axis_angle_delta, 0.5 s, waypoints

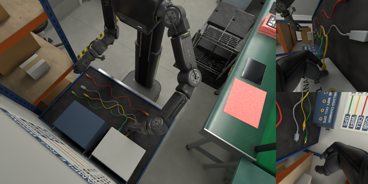R 469 -158 135, 35 -74 -57, 91 42 0, 13, tips 13 22 105, 13 57 106, 5 37 63, -8 34 56, -18 33 50. L 595 307 58, 74 -13 -66, 17 99 0, 1, tips 16 -30 104, 13 -48 106, 6 -38 53, -9 -36 47, -18 -35 42. Base. Camera 718 434 958, -37 -23 -90, -57 82 3

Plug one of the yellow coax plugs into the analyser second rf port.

right position: 0.2 0.0 -0.1; rotation: -0.06 1.00 -0.01 0.2; thumb: 0.0 0.0 0.0; index: 0.0 0.0 0.0; middle: 0.1 0.0 0.0; ring: 0.0 0.0 0.0; little: 0.0 -0.1 -0.1
left position: 1.0 0.0 0.0; rotation: 0.26 -0.82 0.51 0.2; gripper: 0.0; thumb: -0.2 -2.6 -1.2; index: 0.6 2.8 -1.5; middle: 0.0 0.0 0.0; ring: 0.0 0.1 0.0; little: 0.1 0.1 0.1
base: 0.0 0.0 0.0
